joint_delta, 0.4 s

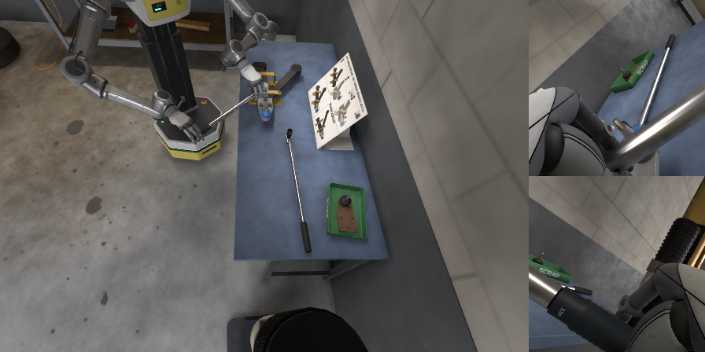R joints 40 55 -69 91 -34 -38 119, 751 -251 111, 61 15 -78, 79 -1 61, 0, tips 16 35 132, 26 55 135, 7 47 133, -11 54 129. L joints 46 32 -60 102 1 -82 72, 720 105 142, 32 12 -94, -95 -3 -32, 0, tips 17 -41 132, 24 -53 134, 6 -49 131, -11 -49 129. Torso joints 786. Base. Camera 1444 -520 1025, -35 36 -87, 63 77 7

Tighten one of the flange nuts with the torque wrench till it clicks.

R523511473518569499465499t496529488i495482492m498494497r500499499 L510494510501544479483500t492475489i497518491m500502499r500500500 B500500500
